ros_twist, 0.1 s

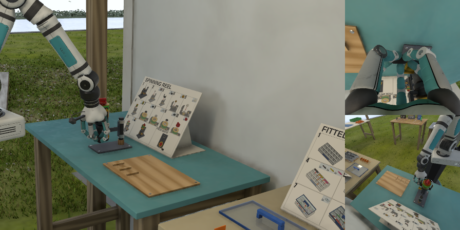R 432 -197 72, 24 7 -97, 82 52 24, 20, tips 0 -16 143, 12 -4 141, 10 19 144, -13 10 142, -25 -15 146. Camera -685 -1595 655, 72 64 -26, 67 -74 4

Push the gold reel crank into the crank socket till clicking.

twist: {linear: {x: -0.003, y: -0.008, z: 0.001}, angular: {x: 0.04, y: -0.02, z: -0.45}}
gripper: {position: 0.005}
thumb: {thumb_x: 0.000, thumb_y: 0.000, thumb_z: 0.000}
index: {index_x: 0.000, index_y: 0.000, index_z: 0.000}
middle: {middle_x: 0.000, middle_y: 0.000, middle_z: 0.000}
ring: {ring_x: 0.000, ring_y: 0.000, ring_z: 0.000}
little: {little_x: 0.000, little_y: 0.000, little_z: 0.000}
